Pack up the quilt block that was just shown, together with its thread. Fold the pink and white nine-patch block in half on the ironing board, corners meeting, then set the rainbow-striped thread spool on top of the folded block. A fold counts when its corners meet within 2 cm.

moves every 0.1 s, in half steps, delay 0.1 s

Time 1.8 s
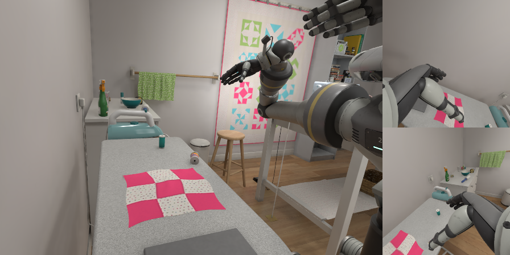C514 R535505455439568458445502583080t513490603i518589604m503590605r489590602l476588586e589536503 L556474360438544565569490572080t513510603i518411604m503411605r489410602l476412586e598484277

hold
R494504498502498500500t500503501i500497501m500496500r500496500l500497501 L492504498498500500500t500497501i500503501m500504500r500504500l500503501
R486508495506496500500t500507501i500493501m500493500r500493500l500495503 L478508495494502500500t500493501i500507501m500507500r500507500l500505503
R474518493512490499500t500510501i500490501m500490500r500490500l500493504 L457518490490504499500t500490501i500510501m500510500r500510500l500507504
R461526488516486499500t500511500i500490500m500490500r500490500 L437528484484504499500t500489500i500510500m500510500r500510500l500506503
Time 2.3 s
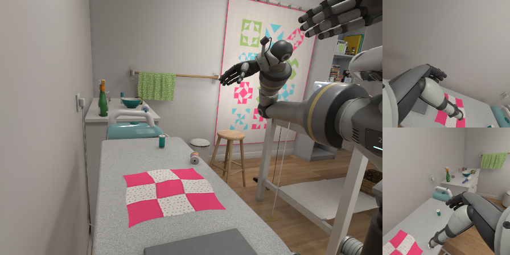C514 R532507454441570459442498581072t513497605i518581606m503583605r490583602l476583588e589537503 L551476359439547564570493571072t513503605i518419606m503418605r490417602l476417588e597487276

R453534485522482499500t500510500i500490500m500489500r500490500l501494503 L423538482480504499500t500490500i500510500m500511500r500511500l500506503
R449542483526480499500t500510500i500490500m500489500r500490500l501493502 L417546483478506499500t500490500i500510500m500511500r500511500l500507502
R451546481526478501500t500506500i500490500m500490500r500490500l500490502 L422558490476506499500t500494500i500510500m500510500r500507500l500509502e482530499
R453548479526476501500t500505500i500496500m500495500r500495500l500495500 L430570498476506499500t500495500i500504500m500505500r500505500l500505500e482526503
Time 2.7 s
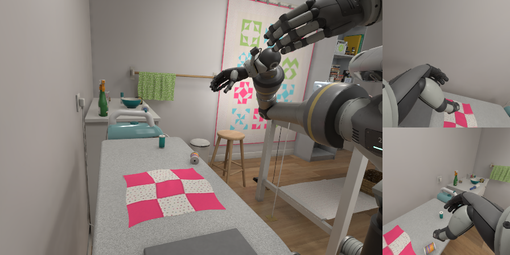C514 R523515451446576464432487572050t513508605i518570606m503570605r490571602l478574592e590538503 L536485356442556559572502569050t513492605i518430606m503430605r490429602l477426592e593493275

R457548478528476502500t500504500i500497500m500497500r500496500l499499499 L446576507478506499500t500496500i500503500m500503500r500504500l500501499
R459550476528478502500t500499500i500499500m500499500l499502498 L459584514478506499500t500501500i500501500m500501500l500499498
R463552476526478501500t501511499i500493499m500496499r500499500l499499498 L473586521478506499500t500489499i500507499m500504499l499501498
R469552476526476501500t500501500i500499500m500499500l500505498 L485586525478506499500t500499500i500501500m500501500l499495498e475522517
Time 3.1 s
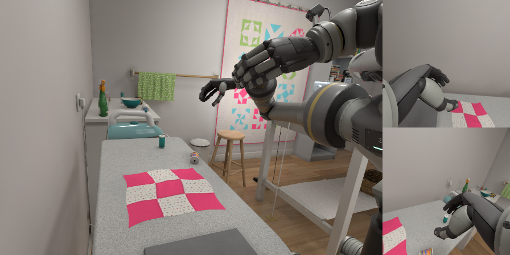C514 R513528446452583472420471552040t513512605i518564605m503565605r490566602l477568592e592538503 L525505358445568550576514564040t513488605i518436605m503435605r490434602l478432592e587501278

R473552476528476502500t500506500i500498500m500498500l500502499 L492584528480506499500t500494500i500502500m500502500l499498499e477518519
R475552473528476504500t499497500i500503500m500501500l500498500 L494582528480506499500t500503500i500497500m500499500l500502500e475520523
R478552471526476503500m500501500l500496500 L492582528480504499500t500502500m500499500e472522527
R482552471526476503500 L492580528480504499500e472522529
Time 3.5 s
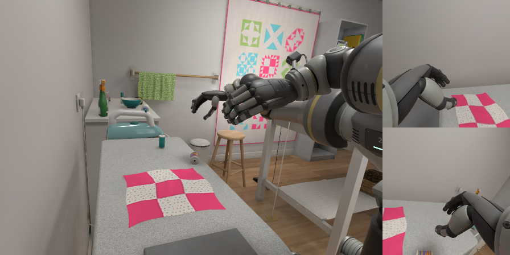C514 R508538441455587481413462533037t513515604i518564605m503565605r490566602l477569592e592537503 L523522363448574542578522558037t513485604i518436605m503435605r490434602l477431592e583504281

R486552471526476503500t500499500 L494580528480506499500e472522529
R488552467524474503500 L497580526480506499500e472522529
R490552467524474503500 L497578524482504497500e474524531
R494550468524474505500 L497576522482504497500e476524531
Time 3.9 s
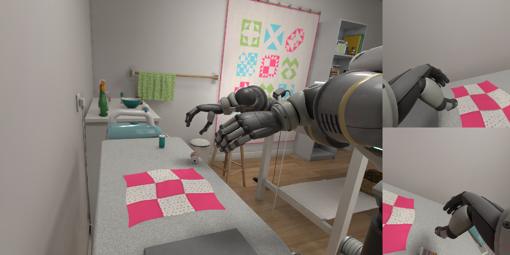C514 R504551434455589490410456505040t512513604i518565605m503565605r490566602l477567592e589535503 L522542369450581531581530551039t513487604i518435605m503435605r490434602l477432592e576511289

R498548466524474507500 L499574520482506499500e478524529
R500550464524474505500 L499578516482506499500e478528529
R502548464522474505500 L499574512482504499500e482526527
R506544466520476507500 L501568510484504499500e485524525
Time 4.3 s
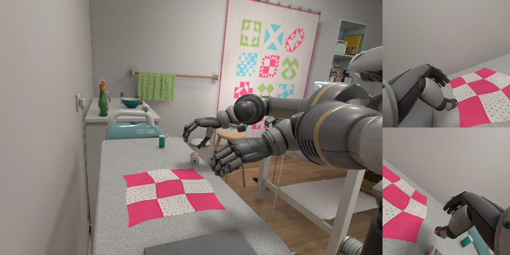C514 R504560427453588496413453482040t512513604i518565605m503565605r490566602l477567592e586533502 L522556372452585523583535544039t513487604i518435605m503435605r490434602l477432592e572515294

R507534476516482505500 L504552508488504499500
R503524484512488503500e494522496 L502536504492502500500e494512506
R501514486506492502500e498538494 L500522500494500500500
R503504490e498530494
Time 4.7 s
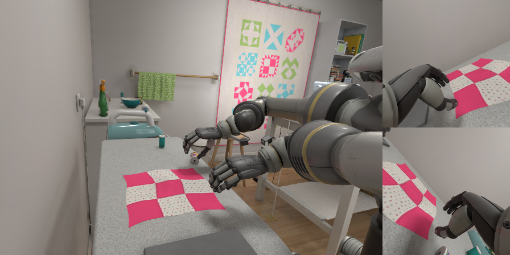C514 R505567422450586500419453466040t512513604i518565605m503565605r490566602l477567592e583536501 L522567373452586516584539539039t513487604i518435605m503435605r490434602l477432592e569519299

R502504496500498500500e500508498
L500500500
hold
R498500500500500498500 L500502502500500498500
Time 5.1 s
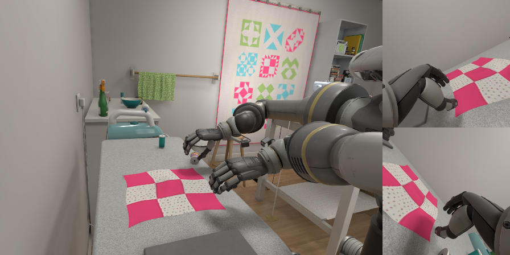C514 R505567422450586499419453465040t512513604i518565605m503565605r490566602l477567592e583537501 L522567373452587516584539539039t513487604i518435605m503435605r490434602l477432592e569519299

R496502500500500494500 L496504502498500494500
R494506500501500488500 L492506502497500490500
R488512501501500480500 L486510501493500482500
R484516499500500472500 L482516501491500473500
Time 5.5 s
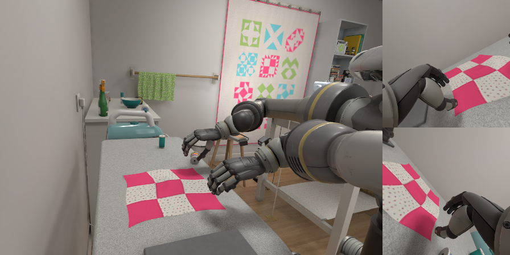C514 R504569422458591500415461465040t512513604i518565605m503565605r490566602l477567592e580534500 L521569374460591513587533537039t513487604i518435605m503435605r490434602l477432592e569519300

R482520497500500466500 L480520503490500467500
R482522497500500464500 L480522505488500465500
R484524499502500464500 L482524505488502465500
R486524499502500464500 L484524503490500467500e491498526
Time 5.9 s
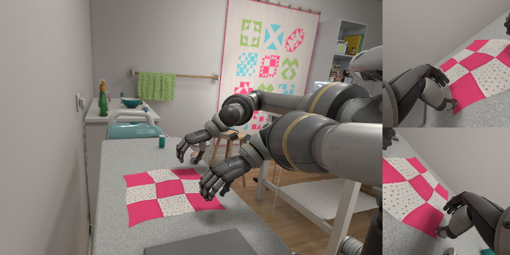C514 R501574421483599500408484465040t512513604i518565605m503565605r490566602l477567592e572524497 L518574374484599505593513535039t513487604i518435605m503435605r490434602l477432592e567519305

R490526497500500470500 L490526501492500471500e491500524
R494524500499500478500 L494524502493500480500
R496518502501500488500 L496518502497500490500
R498510500500500496500 L498510500
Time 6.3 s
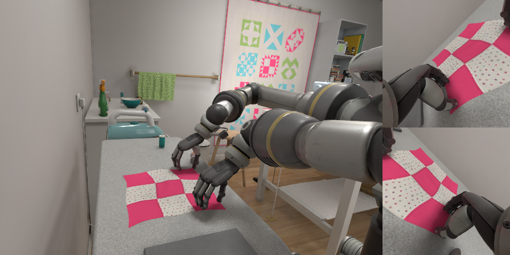C514 R500579421500600500406500465040t512513604i518565605m503565605r490566602l477567592e566519493 L516579375500600500594500535039t513487604i518435605m503435605r490434602l477432592e566520309

L500506500
L500502500500500500500
hold
hold
hold
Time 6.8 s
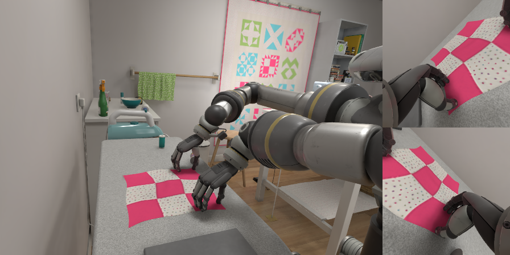C514 R500579421500600500406500465040t512513604i518565605m503565605r490566602l477567592e566519493 L516580374500600500594500535039t513487604i518435605m503435605r490434602l477432592e566520309

R500504500 L500504500
R500508500 L500506500
R500508500 L500506500
R500508500
hold
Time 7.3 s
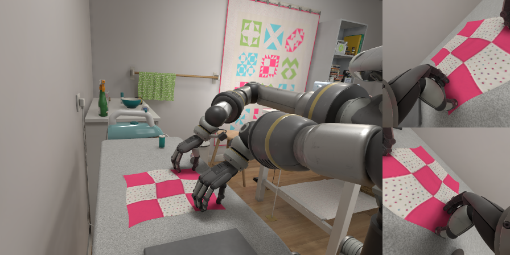C514 R500580421500600500406500465040t512513604i518565605m503565605r490566602l477567592e566519493 L516580374500600500594500535039t513487604i518435605m503435605r490434602l477432592e566521309

hold
Rt501502500i500498500m500499500r500498500l500498500 Lt500498500i500502500m500502500r500502500l500502500
Rt501505500i500496500m500496500r500495500l500495500 Lt500495500i500505500m500505500r500505500l500505500
Rr500495500l500495500 Lr500505500l500505500
Ri500496500m500496500r500495500l500495500 Li500505500m500505500r500505500l500505500
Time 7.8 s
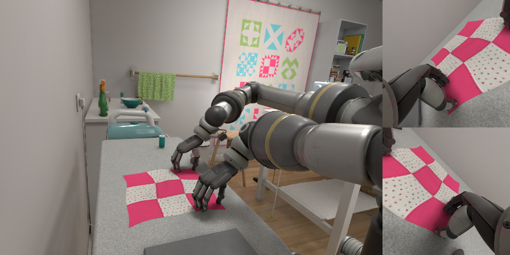C514 R500580421500600500406500465039t512513604i517565605m503564605r490564602l477565592e566519493 L516580375500600500594500535038t513486604i518436605m503436605r490436602l477435592e566521309

Rt501505500i500495500m500496500r500495500l500495500 Lt500495500i500505500m500505500r500505500l500505500
Rm500496500r500495500l500495500 Lt500495500i500505500m500504500r500505500l500505500
Rt500506500i500495500m500496500r500495500l500495500 Lt500494500i500505500m500505500r500505500l500505500
Ri500495500m500496500r500495500l500495500 Lt500494500i500506500m500505500r500505500l500505500
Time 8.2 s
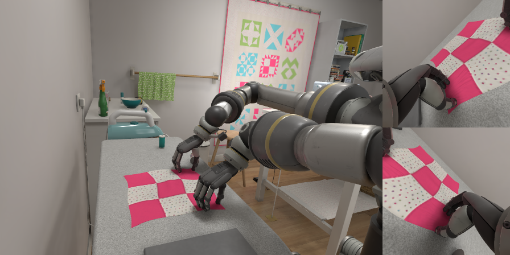C514 R500580421500600500406500465033t512514605i517562605m503558605r490557602l477558592e566519493 L516580375500600500594500535030t512484605i518440606m504443605r490444602l477442592e566521309

Rt500506500i500495500m500496500r500495500l500495500 Lt500493500i500506500m500505500r500505500l500505500
Rt501507500i500494500m500496501r500494500l500495500 Lt500493499i500507499m500505500r500505500l500505500
Rt501507500i500493500m500496501r500494500l500495500 Lt500492499i500508499m500505500r500505500l500505500
Rt501508499i500493499m500495500r500494500l500495500 Lm500505500r500505500l500505500
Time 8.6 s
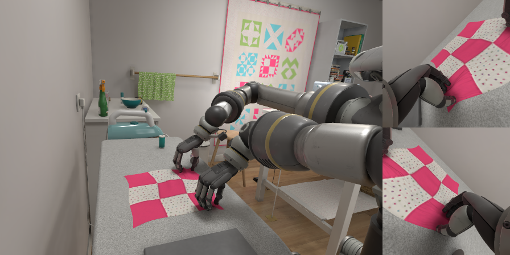C514 R500580421500600500406500465026t512518605i517560606m503554605r490551602l477552592e566519493 L516580375500600500594500535020t512479605i518444606m504448605r490449602l477448592e566521309

Rt500508499i500491499m500494499r500494500l500495500 Lt500494500i500505500m500505500r500505500l500505500
Ri500492499m500494499r500494500l500495500 Lt501494500i500504500m500505500r500505500l500505500
Rt500505500m500495500r500494500l500495500 L498508498t501498500i500505500m500505500r500506500l500505500
R502510502t500504500i500498499m500495500r500495499l500495500 L498508498i500505500m500505500r500506500l500505500
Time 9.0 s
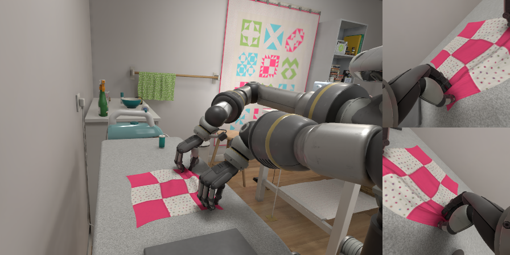C514 R500580421499600500406499465010t513526604i517553606m503547605r489542603l477545592e566519493 L516580375500600501594500535010t512477605i518452605m504455605r490456603l477455592e566521309

Rt500504500m500495500l500495500 L498506498i500505500m500505500l500505500
Rt500505500m500495500 Li500505499m500505499
R500510502t500505500i500501500m500495500 Li500506499m500504500
Rl501500500 Lt500497499
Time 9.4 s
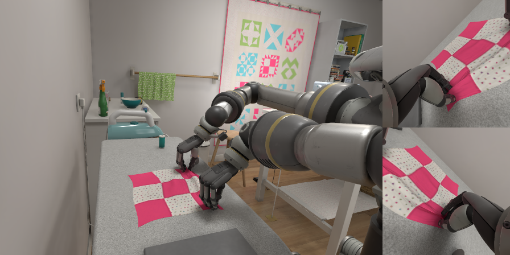C514 R500580421500600500406500465005t512529605i517551605m503541606r489539602l476540592e566519493 L516580375500600500594500535006t513478605i518458605m503460605r490461602l477460592e566521309

Rt502520492i500491497m501495497r500502500l500503500 L498508500i500503499m500501500
Rt505535481i499482493m501490494r500501500l500502500 Lt502477493i499506497m501504497
Rt507541472i499478490m501487492 L500508500t504463483i498514492m501508494
Ri500482491 Lt507457474i498518489m501510493
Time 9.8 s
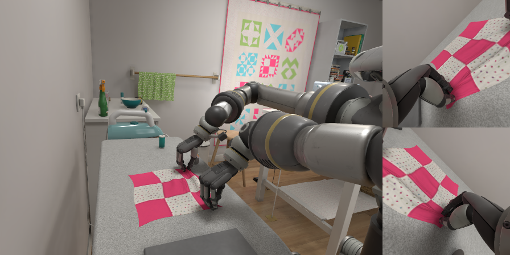C514 R500580421500600500406500465000t514535604i517547603m504541605r489540602l477541592e566519493 L516580375500600500594500535000t513474604i518462604m504463605r490461602l477460592e566521309

Rt505536474
Li498521487m501511493
Rt503533476i500478490 Lt506463475i497523486
hold
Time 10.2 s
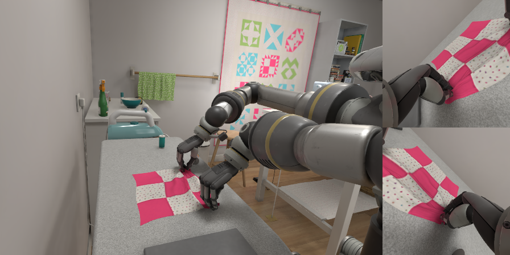C514 R500580421500600500406500465000t517541601i516551605m504534602r489540602l477542592e566519493 L516580375500600500594500535000t513467603i518459605m504463604r490461602l477460592e566521309

Rm500498499
Ri499476489l500499500
R500508500 L498506498
R500502500 L498500498
R498494502 L498492498498500498500
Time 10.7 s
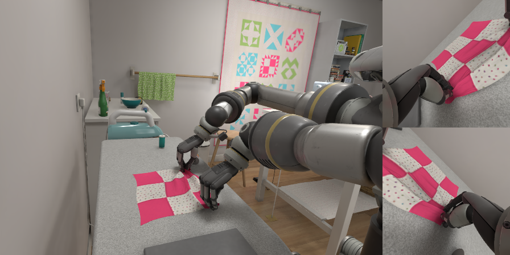C514 R500580421500600500406500465000t516543601i517551605m504528599r489540602l476541592e566519493 L516580375500600500594500535000t513467603i518459605m504464604r490461602l477460592e565521309

R496480500t503529478 L496478498
R494468498r500499500 L494466498t506464476
R492470498 L494470496i496524486
R492480498 L494480496i496525486
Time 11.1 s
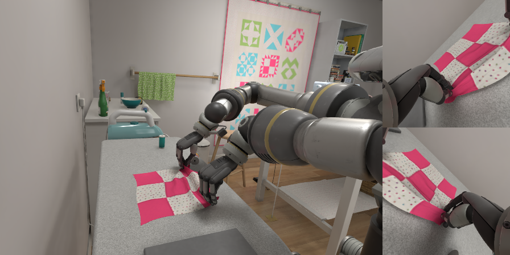C514 R499575421500600500406500465000t516544601i517552605m504528599r489539602l476541592e566517493 L515574374500600500594500535000t512465602i518458605m504463605r490461602l477460592e566518309

R494492500 L494492498
Li496526485
Lt507464476
hold
R500500500 Lt507464475
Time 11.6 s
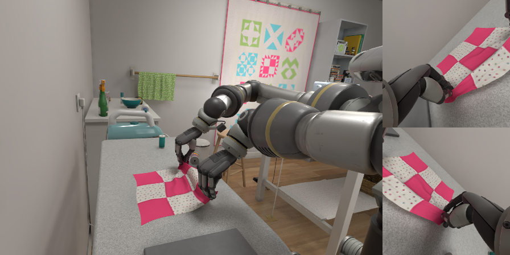C514 R498573420500600500406500465000t516544601i517552605m504528599r489539602l476541592e566517493 L515573374501600500594500535000t512465603i518457606m504463605r490461602l477460592e566517309

R496494498 L496496498
R490486495 L490486493
R476474491 L477474489
R463466486 L465468484e502480500
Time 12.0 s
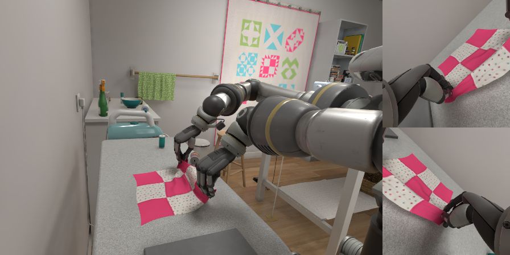C514 R496570419500600500406500465000t516544601i517552605m504528599r489539602l476541592e564514491 L512569373501600500594500535000t512465603i518457606m504463605r490461602l477460592e566516308

R449470479 L451474477e502484502
R439482475 L441484473e500496504
R435500474 L437502472
R435518474 L439520473
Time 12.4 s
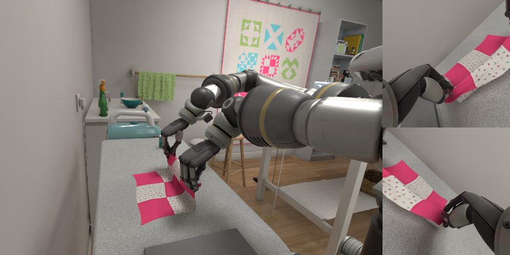C514 R484566414500600500406500465000t516544601i517552605m504528599r489539602l477541592e555505482 L500565368501600500594499535000t512465603i518457606m504463605r490461602l477460592e566514309

R443536479500502500500 L447538477
R453546481 L457548480
R468546490e472514470 L471548486500498502500e496548504
R482540495500500500500e483516485 L482538491e498552500
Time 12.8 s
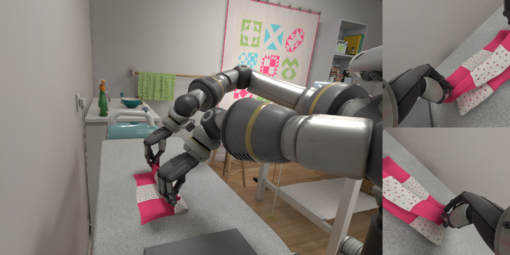C514 R474573410501600500406501465000t516544601i517552605m504528599r489539602l477541592e548503473 L491573364501600500594499535000t512465603i518457606m504463605r490461602l477460592e565520311

R492530500 L492528496500500500500e500542500
R496516502 L498516498e502526500
L500508498e502514498
hold
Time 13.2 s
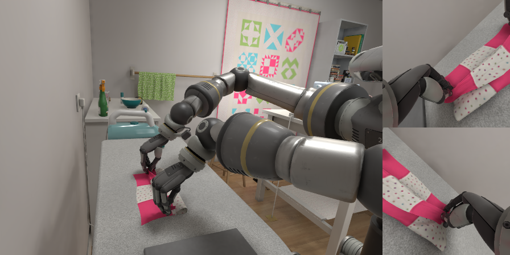C514 R472578410500600500406500465000t516544601i517552605m504528599r489539602l476541592e545505471 L490577363500600500594500535000t512465603i518457606m504463605r490461602l477460592e565528312

hold
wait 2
R500502502 L500504500t507464476
R498502502t501518488i500483493m500508504r499507502l498506502 L498504498t505474486i497516492m500502497r499493501l497494502
R498502502t498491501i500502499m499528508r498521502l497519502 L498504498t501501499i499493500m499481502r498479502l496482503
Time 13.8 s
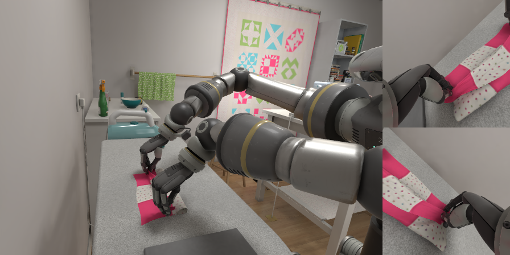C514 R472578410500600500406501465000t516543601i517552605m504529599r489539602l476541592e545505470 L489578363500600500593500536000t512465603i519457606m504462605r489461603l477460592e565529312

R498500502t496467504i500518500m499541506r499527501l500529500 L498502498t500525502i499477501m500471501r498471501l499472501
Rt496462504i499521500m499530502r500522499l502524499 Lt500532502i499475500m501469500r500478499l502476499
Rr502511499l502513498 Li499478498m501482498r502490498
Rt499488500i500506500m500507500r502508499l502506498 Lt500511500i499490499m500492499r502493498l503495499
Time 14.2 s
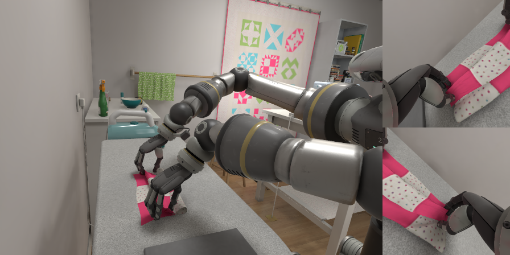C514 R471578410501600500406501465043t513513605i518569605m503567606r488566603l475570593e545505470 L489578362500600500593500536042t513488605i518434607m503431606r488433603l475432594e565529312

Rt500497500m500504500r501505499 Ll501496499
R500502500 Li500499500l500496499
Rt500506500i500499500m500497500r500498500l500498500 Lt500494500i500501500m500502500r500503500
R500498500t500509500i500495500m500493500r500494500l500494500 L500498500t500491500i500504500m500506500r500507500l500503499
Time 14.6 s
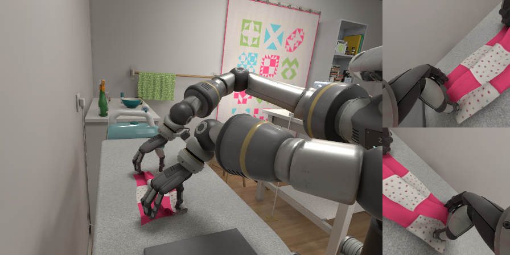C514 R471578410501600500406501465053t513506605i518572606m503572605r490572602l477574592e545505470 L489578363500600500593500535053t513494605i517428606m503427605r490428602l477426592e565529312

R498496500t500511500i500492500m500491500r500490500l500491500 L498494500t500489500i500508500m500509500r500510500l500507500
R498492498t500511500i500490500m500490500r500489500l500491500 L496486500t500489500i500510500m500510500r500510500l500509499
R498488498t500510500i500489500m500489500r500489500l500490500 L496482500t500490500i500511500m500510500r500511500l500509500
R498486498500498502500t500510500i500489500r500490500l500490500 L500480502500500504500t500490500i500511500m500511500r500510500l500510500
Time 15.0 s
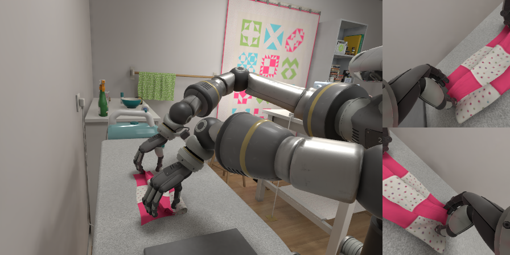C514 R471577410501600500406501465030t513519605i518563606m503560606r490561602l477563592e545505470 L488576363500600500594500535031t513481605i517437606m503438605r490440602l477435592e565528312

R498484498498498506500t500504500i500494500m500494500r500495500l500495500 L506482508498502506500t500496500i500506500m500506500r500505500l500510500
R504486498495498510500t500504500i500494500m500496500r500496500l500496500 L513490515498504508500t500496500i500506500m500506500r500503500l500505500
R510490499495496512500t501509498i500494499m500496499r500495500l500495500 L519496519497504510500t501490497i500507498m500503499l500504500
R514496499495494510500t503524490i499486495m500493497r500494500l500493500 L519502517497504512500t500499500i500503500m500502500l500502500
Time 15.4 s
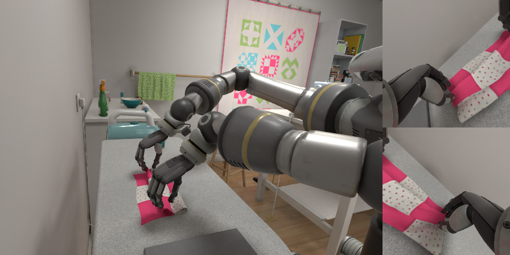C514 R471574409495600498407495464014t513526605i518553606m503552606r490553602l477555592e547505473 L490573365495600499594505534014t513474605i517447606m503447606r490447602l477445592e565527311

R516498499495494510500t500499500i500499500m500499500r500501500l501500500 L519502517495504512500t500501500r500501500
R516500499495496512500m500502501r500502500l500502500 L517502517495504510500
R514502499495496510500t499488503i500504501l500503500 L515502515497502510500
R510502501496498506500t499495501r500501500 L511502511498502508500e500494500
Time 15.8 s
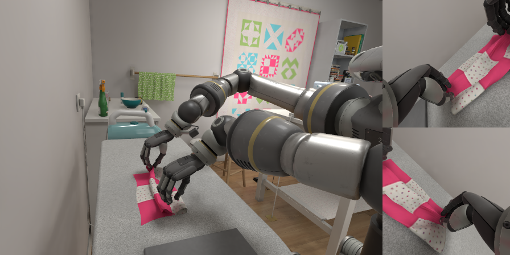C514 R475573409487599495409486460008t513530604i518550605m503551605r490551602l477553592e550507478 L494573368487599496594514531011t513472604i517449606m503448606r490448602l477447592e565527310

R506502498498498504500t500499500i500501500 L508502506
hold
hold
hold
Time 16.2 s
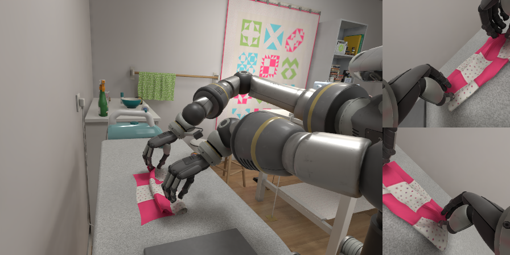C514 R476574408485599493410483459012t513527604i518552605m503551605r490552602l477554592e551508479 L495573370484599495594516530011t513473604i517449606m503448606r490448602l477447592e565526310

Rm500511500r500511500l500514500
Rr500513501l502511501
R500500500m500512500r500513500l502508500
Rm500513500r500513499l501505500
Rm500511500l500505500
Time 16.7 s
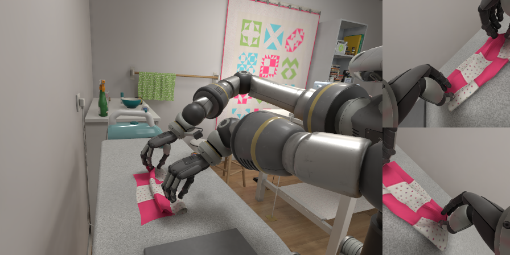C514 R476574408485599493410484459018t513527604i518552605m503564605r490566603l478565592e551508479 L495573370484599495594516530011t513473604i517449606m503448606r490448602l477447592e565526310

hold
Rl500504500
Rl499505499
Rl499504499
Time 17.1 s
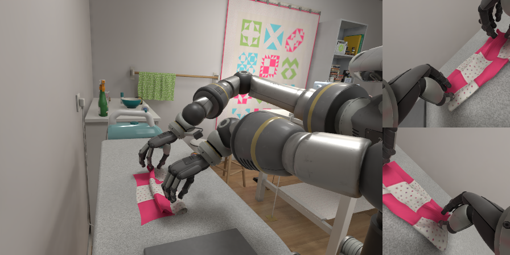C514 R476574408485599493410484459023t513527604i518552605m503573605r490573602l478572592e551508479 L495573370484599495594516530011t513473604i517449606m503448606r490448602l477447592e565526310

hold
hold
R502498500m500496500r500496500l499500499 L500504500
R502496500m500493500r500493500l499496499 L500508500
R502494500m500490500r500490500l500494499 L500512502
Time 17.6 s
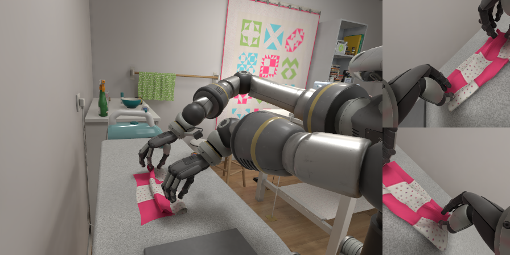C514 R476573409485599493410484459022t513527604i518552605m503571605r490571602l477571593e551508479 L495574369484599495594516530011t513473604i517449606m503448606r490448602l477447592e565527310

R502490498m500490500r500489500l500493499 L500516502500500502500
R502488498m500489500r500489500l500493499 L500520500
R502490498m500489500r500489500l500491500 L500518498
R502492498t500503499i500497499m500500499r500491500l500490500 L500514500
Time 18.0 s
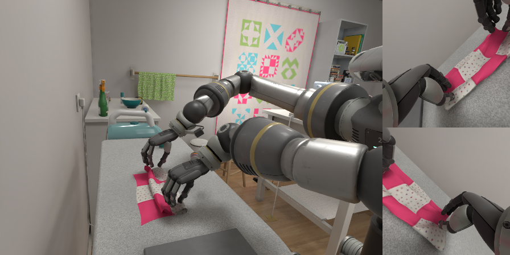C514 R476571408485599493410484459016t513527604i518552605m503560606r490559602l477563592e551508479 L495577370484599495594517530011t513473604i517449606m503448606r490448602l477447592e565528310

R500494500t502517494i499489497m500499498r500493500l500491500 L500510500
R500496500t500499500i500500501m500496500r500499500l500499500 L500508500
R500498500t501506498i500498499m500495500l500499500
Rt499492503i501505501m500501501l500501500
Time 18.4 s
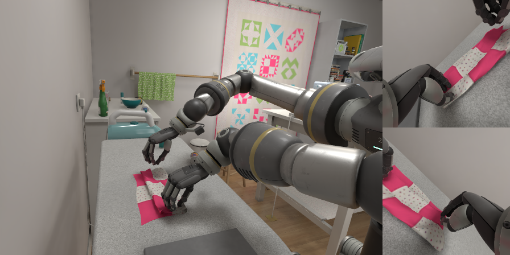C514 R476570408485599493410484459004t513533602i517548605m503554605r489551602l477554592e552507479 L495579370483599495594517530011t513473604i517449606m503448606r490448602l477447592e565530310

Rm500500501
R500500500m500498500
hold
hold
